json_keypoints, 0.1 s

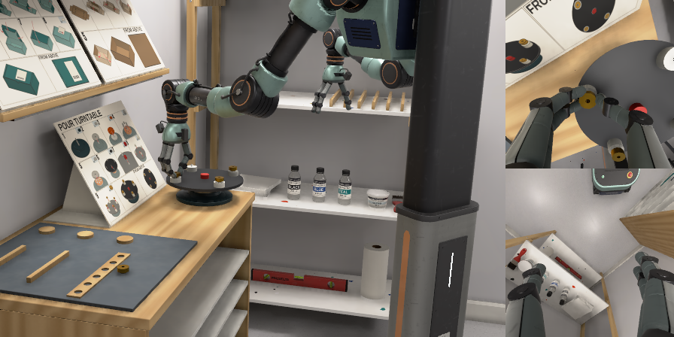R 591 -260 228, 0 0 -100, 0 100 0, 126, tips 0 -75 146, 12 74 147, -12 74 147. L 531 383 92, 2 1 -100, 20 -98 0, 14, tips 0 16 145, 12 -13 146, -12 -18 146. Base. Camera -1156 1301 595, 79 -56 -25, -57 -82 3
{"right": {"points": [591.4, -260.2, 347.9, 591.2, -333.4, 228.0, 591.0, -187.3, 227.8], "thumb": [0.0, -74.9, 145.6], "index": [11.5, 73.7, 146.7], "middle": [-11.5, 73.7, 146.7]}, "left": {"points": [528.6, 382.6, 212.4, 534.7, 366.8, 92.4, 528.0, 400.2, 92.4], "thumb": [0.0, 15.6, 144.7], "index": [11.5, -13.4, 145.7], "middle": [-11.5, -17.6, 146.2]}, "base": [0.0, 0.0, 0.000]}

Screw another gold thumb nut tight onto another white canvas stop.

{"right": {"points": [591.4, -260.8, 348.0, 591.2, -333.8, 228.0, 591.0, -187.7, 228.0], "index": [11.5, 73.6, 146.8], "middle": [-11.5, 73.6, 146.8]}, "left": {"points": [472.7, 370.1, 212.2, 477.2, 360.8, 92.2, 473.2, 380.9, 92.3], "thumb": [0.0, -8.0, 132.7], "index": [11.5, 4.9, 137.3], "middle": [-11.5, 2.5, 138.1]}}
